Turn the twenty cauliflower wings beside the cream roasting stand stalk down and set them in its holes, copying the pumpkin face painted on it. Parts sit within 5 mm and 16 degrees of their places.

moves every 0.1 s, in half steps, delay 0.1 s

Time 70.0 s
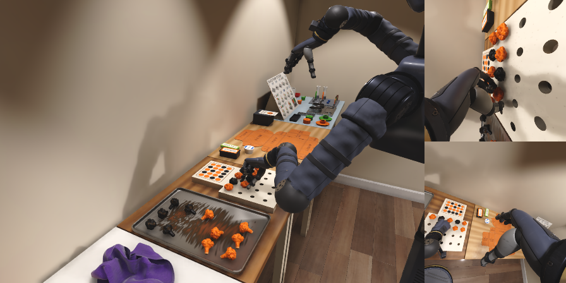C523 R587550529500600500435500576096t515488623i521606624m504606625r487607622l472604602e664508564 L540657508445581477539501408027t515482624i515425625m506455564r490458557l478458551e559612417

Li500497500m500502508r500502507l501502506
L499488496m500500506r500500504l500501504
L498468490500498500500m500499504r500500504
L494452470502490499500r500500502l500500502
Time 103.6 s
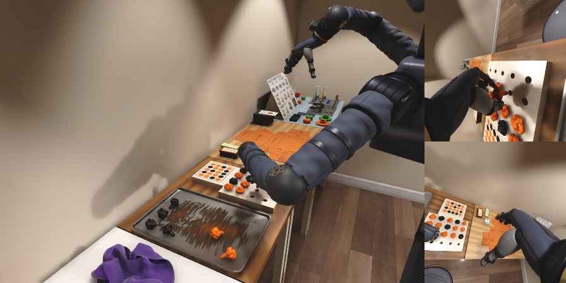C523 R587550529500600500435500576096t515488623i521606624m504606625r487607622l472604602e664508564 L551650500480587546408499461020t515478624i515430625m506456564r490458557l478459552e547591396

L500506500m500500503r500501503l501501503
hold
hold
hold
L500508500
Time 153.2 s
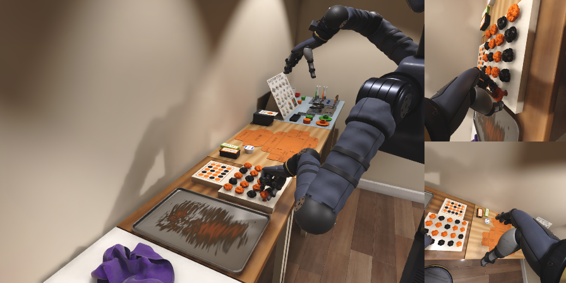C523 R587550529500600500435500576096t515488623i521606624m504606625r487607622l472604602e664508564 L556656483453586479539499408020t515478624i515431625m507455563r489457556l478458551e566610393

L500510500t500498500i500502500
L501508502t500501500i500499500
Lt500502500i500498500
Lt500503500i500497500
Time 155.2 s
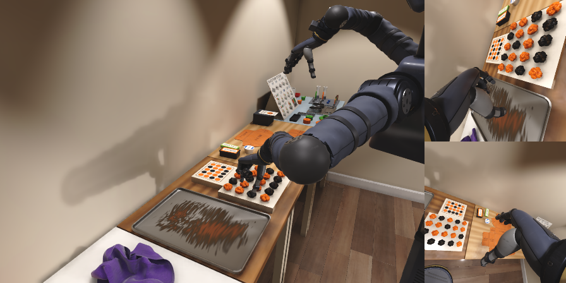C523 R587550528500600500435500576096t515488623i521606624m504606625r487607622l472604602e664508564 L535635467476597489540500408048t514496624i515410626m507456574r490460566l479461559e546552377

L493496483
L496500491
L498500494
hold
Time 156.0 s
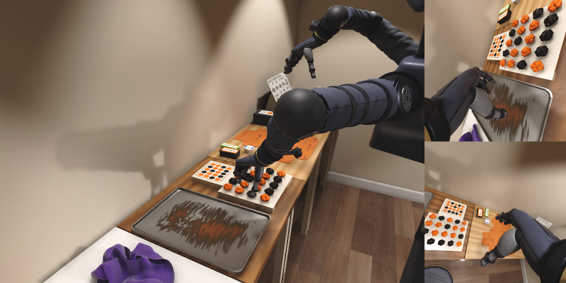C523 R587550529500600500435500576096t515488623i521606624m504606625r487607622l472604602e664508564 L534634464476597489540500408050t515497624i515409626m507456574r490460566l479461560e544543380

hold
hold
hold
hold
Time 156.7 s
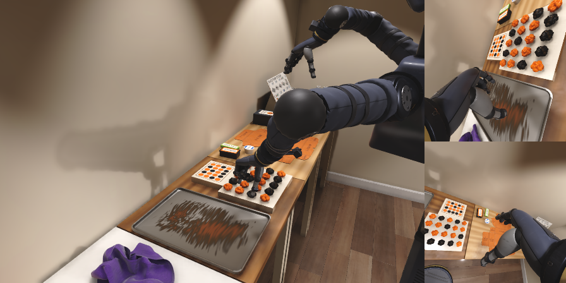C523 R587550529500600500435500576096t515488623i521606624m504606625r487607622l472604602e664508564 L534634464476597489540500408050t515497624i515409626m507456574r490460566l479461560e544543380

done
